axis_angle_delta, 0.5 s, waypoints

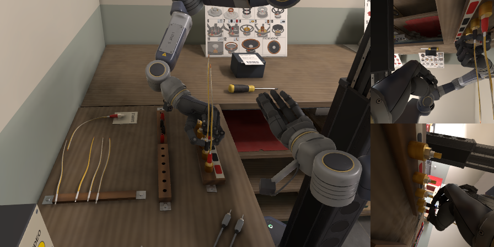R 315 15 59, 3 87 -50, -100 3 -1, 1, tips 17 35 106, 18 57 108, 7 45 63, -10 43 56, -22 42 51. L 203 32 196, 34 -82 46, 48 57 66, 0, tips 15 -41 123, 22 -51 126, 4 -50 125, -12 -51 122, -27 -53 109. Base. Camera 466 542 493, -14 -82 -56, -99 15 3

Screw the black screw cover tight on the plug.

right position: -0.8 -0.3 0.0; rotation: -0.01 0.00 1.00 57.0; gripper: 0.8; thumb: 0.0 -0.5 0.0; index: -0.1 0.6 -0.1; middle: 0.0 0.0 0.7; ring: 0.0 -0.2 0.5; little: 0.0 -0.2 0.5
left position: 0.1 0.2 0.0; rotation: -0.70 0.70 -0.11 0.1; thumb: 0.1 -0.3 0.0; index: -0.1 0.3 -0.1; middle: 0.0 0.1 0.0; ring: 0.0 0.0 0.0; little: 0.0 0.0 0.0
base: 0.0 0.0 0.0
